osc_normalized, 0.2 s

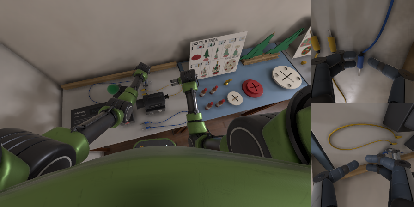R 542 -189 111, 32 39 -87, -32 90 29, 14, tips 0 -16 129, 12 15 130, -12 15 131. L 629 29 1, -12 -1 -99, 99 7 -12, 23, tips 0 20 128, 12 -21 130, -12 -20 130. Base. Camera 89 -5 895, 37 -3 -93, -9 -100 0

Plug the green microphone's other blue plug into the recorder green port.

[0.000, 0.000, 0.000, 0.000, 0.000, 0.000, 0.78, 0.000, 0.000, 0.000, 0.000, 0.000, 0.000, 0.000, 0.000, 0.000, 0.000, 0.000, 0.000, 0.000, 0.000, 0.000, 0.75, 0.000, -0.031, 0.002, 0.000, 0.032, 0.000, 0.000, 0.033, 0.000, 0.000, 0.000, 0.000]
